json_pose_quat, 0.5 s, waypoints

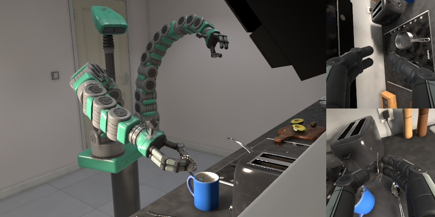R 694 -715 182, 94 -10 -34, -19 -95 -24, 0, tips 0 -7 145, 12 9 147, -12 10 146. L 629 -98 464, 57 -66 -49, -46 23 -85, 25, tips 0 21 145, 12 -20 147, -12 -20 147. Camera 988 -1425 493, -44 88 -20, 90 44 -4
{"right": {"position": [0.694, -0.715, 0.182], "rotation": [0.045, -0.804, 0.150, -0.573], "gripper": 0.000, "thumb": [0.000, -0.007, 0.145], "index": [0.012, 0.009, 0.147], "middle": [-0.012, 0.010, 0.146]}, "left": {"position": [0.629, -0.098, 0.464], "rotation": [0.128, -0.380, 0.775, -0.489], "gripper": 0.025, "thumb": [0.000, 0.021, 0.145], "index": [0.012, -0.020, 0.147], "middle": [-0.012, -0.020, 0.147]}}

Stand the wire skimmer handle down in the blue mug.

{"right": {"gripper": 0.032, "thumb": [0.000, -0.024, 0.145], "index": [0.012, 0.023, 0.147], "middle": [-0.012, 0.024, 0.146]}, "left": {"thumb": [0.000, 0.021, 0.146]}}
